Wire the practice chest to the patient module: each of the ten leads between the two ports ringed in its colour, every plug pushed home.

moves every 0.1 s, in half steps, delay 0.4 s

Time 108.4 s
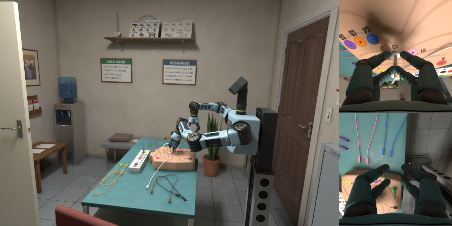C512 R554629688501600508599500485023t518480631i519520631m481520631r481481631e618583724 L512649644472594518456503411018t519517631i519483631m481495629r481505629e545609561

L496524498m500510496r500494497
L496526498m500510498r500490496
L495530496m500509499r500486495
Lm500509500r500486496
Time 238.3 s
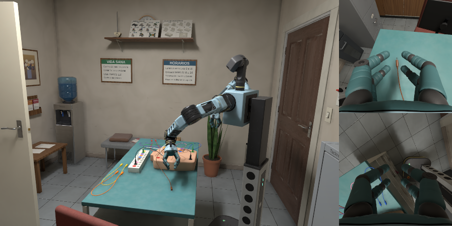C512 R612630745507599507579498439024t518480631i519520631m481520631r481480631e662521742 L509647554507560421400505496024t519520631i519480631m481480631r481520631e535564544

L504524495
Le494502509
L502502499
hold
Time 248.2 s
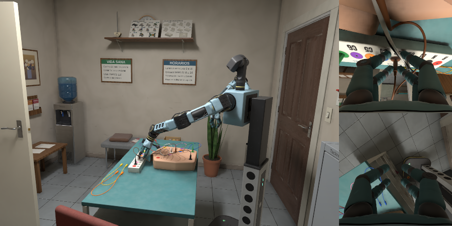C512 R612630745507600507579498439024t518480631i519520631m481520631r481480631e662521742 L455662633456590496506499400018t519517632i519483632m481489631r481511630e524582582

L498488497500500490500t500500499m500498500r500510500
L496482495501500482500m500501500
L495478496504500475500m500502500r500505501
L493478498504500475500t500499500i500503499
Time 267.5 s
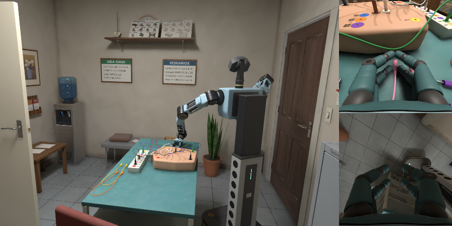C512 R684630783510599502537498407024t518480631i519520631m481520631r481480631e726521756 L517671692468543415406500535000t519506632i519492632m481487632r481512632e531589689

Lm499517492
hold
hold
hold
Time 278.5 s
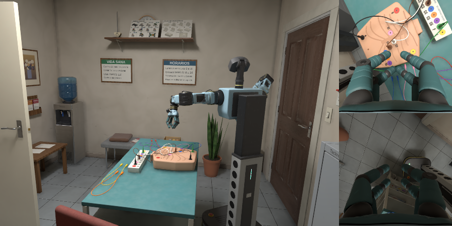C512 R684630783510599502537498407024t518480631i519520631m481520631r481480631e726521756 L511614668494592462419518556020t519518631i519482631m481492629r481510630e531551616

L505500506498500501500
L508498521495498504500
L515502541490498507500
L523512560487496512500
L525534571480496517500
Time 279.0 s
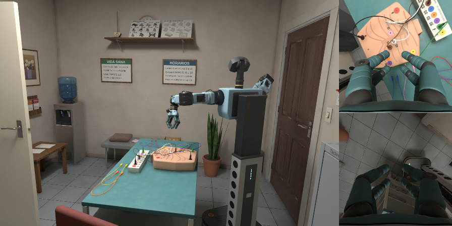C512 R684630783510599502537498407024t518480631i519520631m481520631r481480631e726521756 L511614668494592462419518556023t519520631i519480632m481480631r481519631e531551616

L527560570475494524500
L525586561470492527500
L523602548468492531500
L520612537468494534500
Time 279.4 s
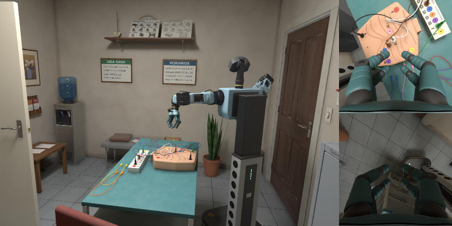C512 R684630783510599502537498407024t518480631i519520631m481520631r481480631e726521756 L513615674491590457418518554024t519520631i519480632m481480631r481520631e526552623

L517614530469496536500
L515612524472496533500e512568630
L513604518478498527500
L508592511484498522500
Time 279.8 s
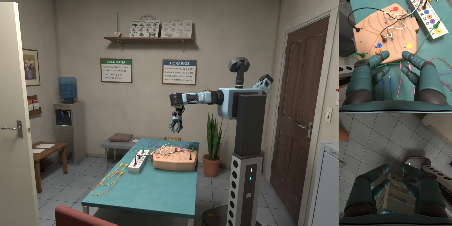C512 R684630783510599502537498407024t518480631i519520631m481520631r481480631e726521756 L516626684482580443414515548024t519520631i519480632m481480631r481520631e516558647

L505580504488500517500
L500564497493500510500
L500548493
L498530491501500502500
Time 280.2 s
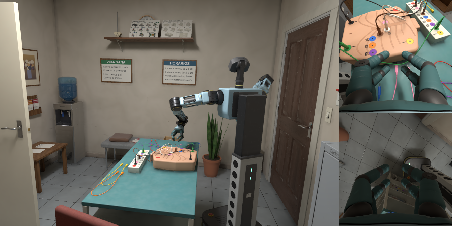C512 R684630783510599502537498407024t518480631i519520631m481520631r481480631e726521756 L519648690469560427410505543024t519520631i519480632m481480631r481520631e517571671

L499516496
hold
hold
hold
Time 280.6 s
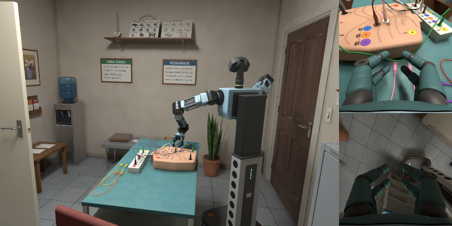C512 R684630783510599502537498407024t518480631i519520631m481520631r481480631e726521756 L519660690464552422409501542024t519520631i519480632m481480631r481520631e522579680

L500514493495500504500
L498530487491500504500
L496540485486500505500
L497538490486500505500
L500532493489500506500
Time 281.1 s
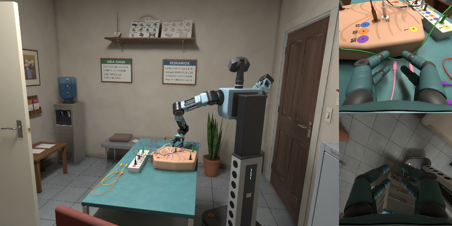C512 R684630783510599502537498407024t518480631i519520631m481520631r481480631e726521756 L519663690464553423409500542024t519520631i519480632m481480631r481520631e522580680

L501524494494500505500
L500514497
hold
L500502497500500500500
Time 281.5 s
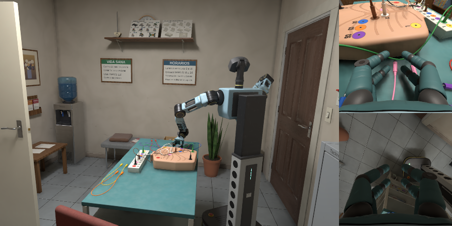C512 R684630783510599502537498407024t518480631i519520631m481520631r481480631e726521756 L518668688463547420409500542024t519520631i519480632m481480631r481520631e526585684

hold
hold
L500500497t500495500i500506500m500504501r500495500
Lm500504500
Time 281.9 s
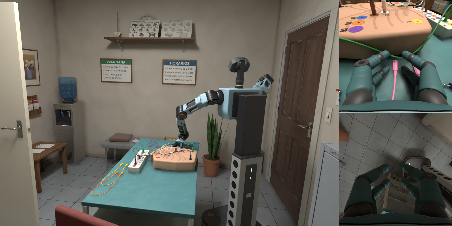C512 R684630783510599502537498407024t518480631i519520631m481520631r481480631e726521756 L518671687462542418409500542024t519520631i519480632m481480631r481520631e529588686

Lt500495500i500506500m500505500
L499500498t500495500i500506500m500506500r500494500
Lt500495500i500506500m500506500r500494500
Lt500495500i500506500m500506500r500494500
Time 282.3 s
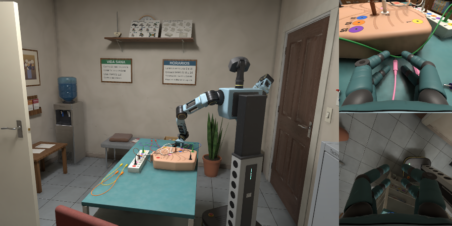C512 R684630783510599502537498407024t518480631i519520631m481520631r481480631e726521756 L518671687462542418409500542019t519518631i519482632m481481631r481519631e529589686

Lt500495500i500506500m500506500r500494500
Lt500495500i500506500m500506500r500494500
Lt500495500m500501499r500499499
Lt500509500i500490500m500508497r500492497
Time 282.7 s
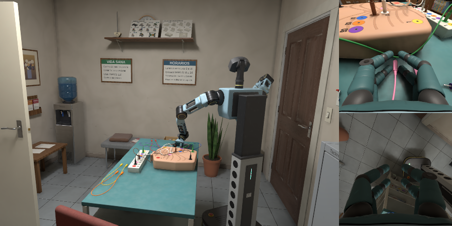C512 R684630783510599502537498407024t518480631i519520631m481520631r481480631e726521756 L518671687462542418409500542006t519512631i519489632m481486632r481513632e529588686

Li500491499m500514494r500487494
Li500491499m500513494
hold
hold
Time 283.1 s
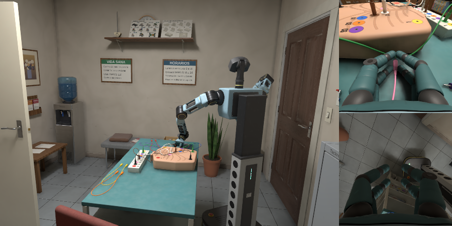C512 R684630783510599502537498407024t518480631i519520631m481520631r481480631e726521756 L518671688462542418409500542000t519507632i519493632m481487632r481512632e529588686

hold
hold
hold
hold
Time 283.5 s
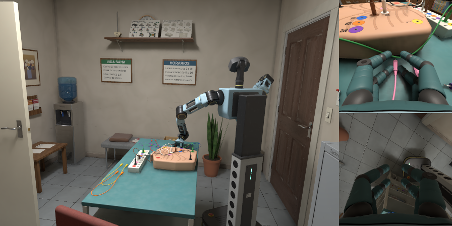C512 R684630783510599502537498407024t518480631i519520631m481520631r481480631e726521756 L518671687462542418409500542017t519517631i519484631m481489631r481511632e529588686

hold
L500480497502500499500
L499458496503500498500
L495430486510500493500
L492410476519500488500
L490392463527500482500
L488380454533500478500
L488376447538500474500
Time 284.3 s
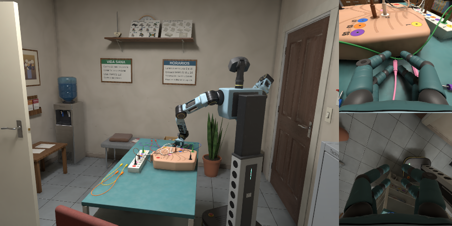C512 R684630783510599502537498407024t518480631i519520631m481520631r481480631e726521756 L518669687462543418409500542017t519517631i519484631m481489631r481511632e527586684

L487378445542500473500
L485380444544500472500
L487400452538500477500
L493440470522500486500
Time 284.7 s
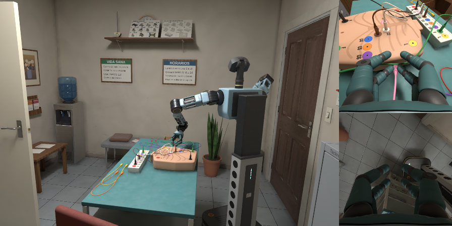C512 R684630783510599502537498407024t518480631i519520631m481520631r481480631e726521756 L516654684466556424410502543017t519517631i519484631m481490631r481511631e516571666

hold
hold
hold
hold
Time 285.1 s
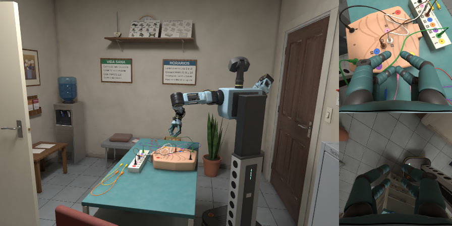C512 R684630783510599502537498407024t518480631i519520631m481520631r481480631e726521756 L514633675477579443410505544017t519517631i519484631m481494629r481506630e519555635

hold
Lm500499500r500500499
Lt500503500i500497500m500486502r500514501
hold
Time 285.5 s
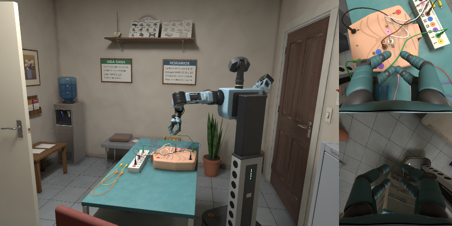C512 R684630783510599502537498407024t518480631i519520631m481520631r481480631e726522756 L513628673480583448411506544017t519517631i519484631m481494629r481506630e521553631

Li500497500
hold
Lm500498500
hold
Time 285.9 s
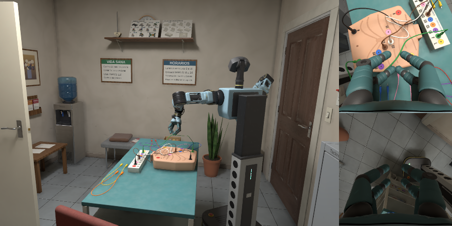C512 R684630783510599502537498407024t518480631i519520631m481520631r481480631e726521756 L513628672480583448411506544018t519518631i519483631m481492630r481508630e521553631

L507498510498500501500
L514500529495500504500
L521512549489500508500
L528530564482500513500
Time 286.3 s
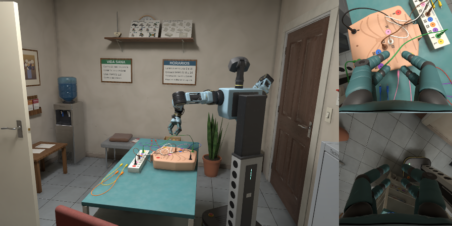C512 R684630783510599502537498407024t518480631i519520631m481520631r481480631e726521756 L513628673480583448411506544023t519520631i519480631m481480631r481520631e521553631

L528560564475500516500
L527588557468498521500
L522604543467498522500
L518608531470500523500
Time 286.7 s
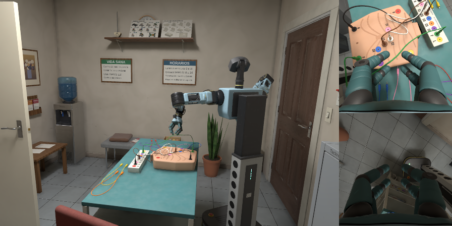C512 R684630783510599502537498407024t518480631i519520631m481520631r481480631e726521756 L516629678478580444410505544024t519520631i519480631m481480631r481520631e519555637

L512598516476502518500
L506588505484502515500
L502570496492502509500
L500552493
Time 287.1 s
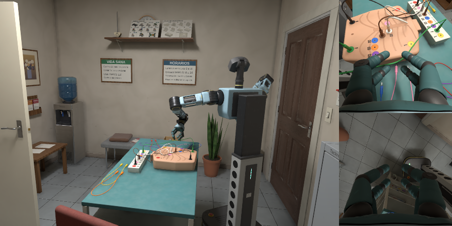C512 R684630783510599502537498407024t518480631i519520631m481520631r481480631e726521756 L520645688470564429409503542024t519520631i519480631m481480631r481520631e515567662

L498532494
L499514496
hold
L500500497500500500500
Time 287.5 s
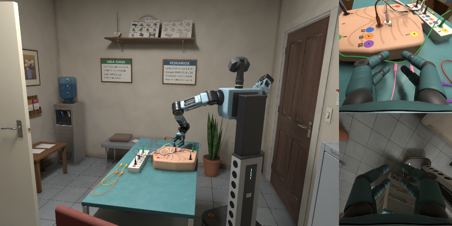C512 R684630783510599502537498407024t518480631i519520631m481520631r481480631e726521756 L520659689464553423409500542024t519520631i519480631m481480631r481520631e521579677

hold
hold
L498514494496500501500
L496530491491502504500
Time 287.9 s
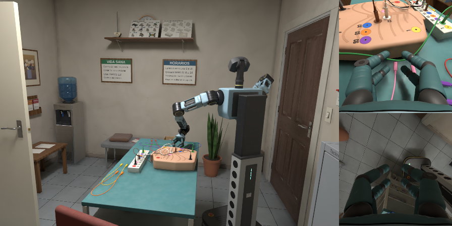C512 R684630783510599502537498407024t518480631i519520631m481520631r481480631e726521756 L520662689464553423410500543024t519520631i519480631m481480631r481520631e522581678

L497540490486502505500
L498540491486504508500
L498532494489502506500
L499524496492502503500
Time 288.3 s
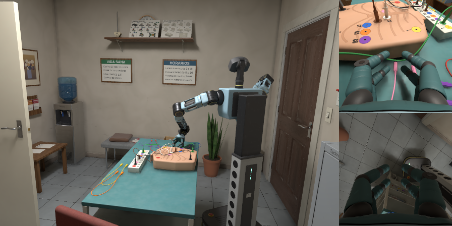C512 R684630783510599502537498407024t518480631i519520631m481520631r481480631e726521756 L520664688464552422409500542024t519520631i519480631m481480631r481520631e522581678

L499514496
hold
hold
hold
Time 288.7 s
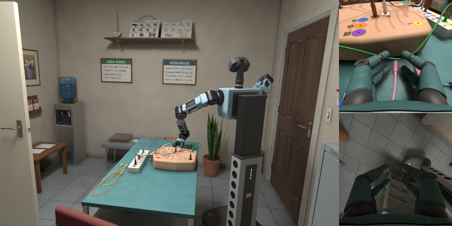C512 R684630783510599502537498407024t518480631i519520631m481520631r481480631e726521756 L519670687461543419410500544024t519520631i519480631m481480631r481520631e527588683

hold
L499500498t500494500i500506500m500504501r500496501
hold
Lm500505500r500496500
L500500497500500500500t500494500i500506500m500506500r500494500
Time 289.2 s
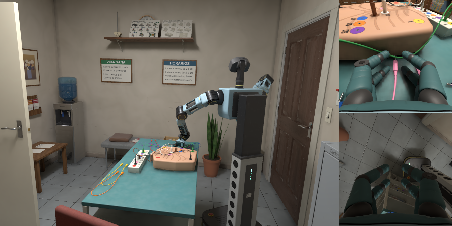C512 R684630783510600502537498407024t518480631i519520631m481520631r481480631e726521756 L519671687460542419410500544024t519520631i519480631m481481631r481520631e528589684

Lt500494500i500506500m500507500r500494500
Lt500494500m500506500r500494500
Lt500494500i500506500m500506500r500494500
Lt500495500i500506500m500504499r500493499
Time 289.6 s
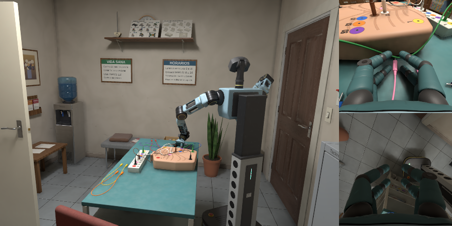C512 R684630783510599502537498407024t518480631i519520631m481520631r481480631e726521756 L519671687460543419410500544013t519514631i519486631m481484632r481518632e528589684

Lt500496498i500506497m500508497r500492497
Lt500507499i500494499m500508495r500492497
Lt500511499i500490499m500513493r500485493
Lt500510500m500512494
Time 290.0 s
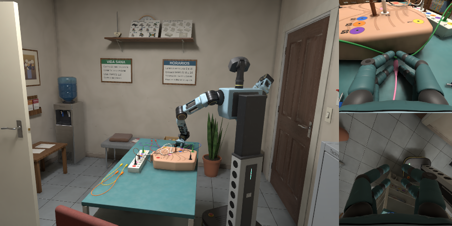C512 R684630783510599502537498407024t518480631i519520631m481520631r481480631e726521756 L519671687460542419410500544000t519507631i519492631m481489632r481514632e528589684

Lm500511495
hold
Lr500487494
hold
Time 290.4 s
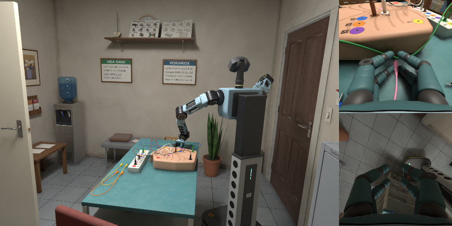C512 R684630783510599502537498407024t518480631i519520631m481520631r481480631e726521756 L519671687460542419410500544010t519514631i519487631m481490631r481513632e528589684

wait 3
L502482499e490484500
L500460497503500498500
L499432488509500496500
L494412479514500492500
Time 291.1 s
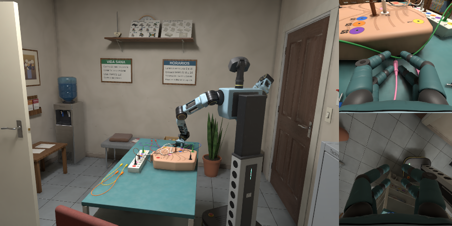C512 R684630783510599502537498407024t518480631i519520631m481520631r481480631e726521756 L519671687460542419410500544018t519517631i519483631m481490631r481513631e528589684

L492390469520500487500
L489374458524500482500
L489368451530498480500
L487366450533498478500
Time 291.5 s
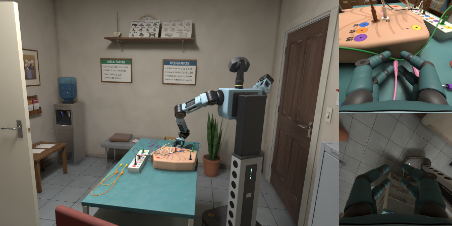C512 R684630783510599502537498407024t518480631i519520631m481520631r481480631e726522755 L519666686460545420410500544018t519517631i519483631m481490631r481512631e524584682

L487368450535500477500
L486374451533500478500
L489412466524500485500
L496456481
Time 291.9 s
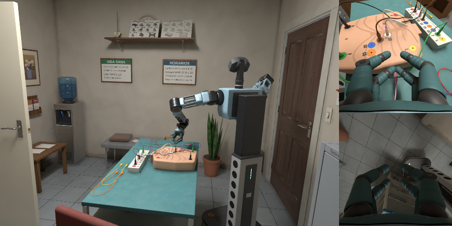C512 R684630783510599502537498407024t518480631i519520631m481520631r481480631e726522755 L517645681465560428411502545018t519517631i519483631m481494629r481507629e515568661

hold
hold
hold
L500500497
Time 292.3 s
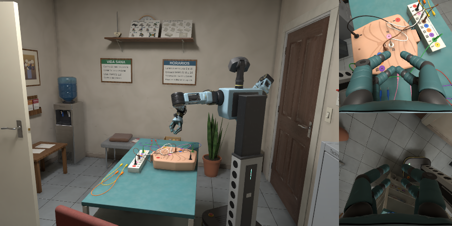C512 R684630783510599502537498407024t518480631i519520631m481520631r481480631e726522756 L515624673474578443411504546018t519517631i519483631m481494629r481507629e520555633

hold
hold
hold
Lt500501500i500499500m500499499r500501499
